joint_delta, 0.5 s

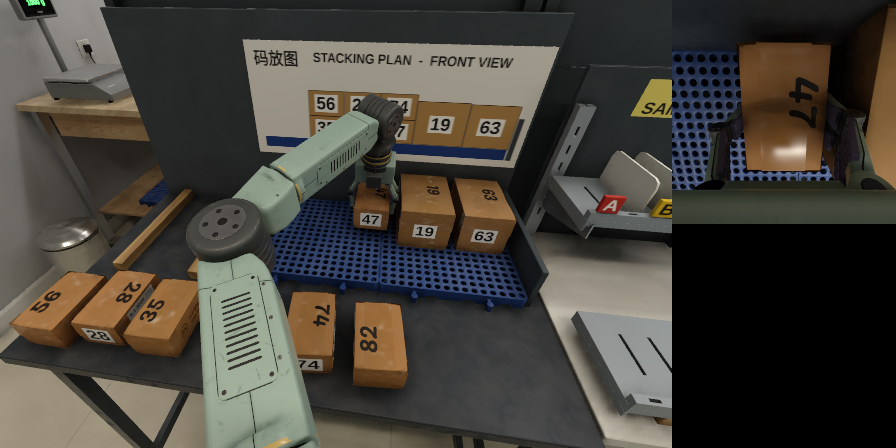R joints -26 96 81 70 96 89 -34, 902 -109 906, 26 -4 -97, -17 -99 0, 82. Torso joints 610. Base. Head -1 38. Camera 242 -2 1353, 79 -2 -61, -2 -100 0

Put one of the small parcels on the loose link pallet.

R522485514458511480520506 B500500500 E499500
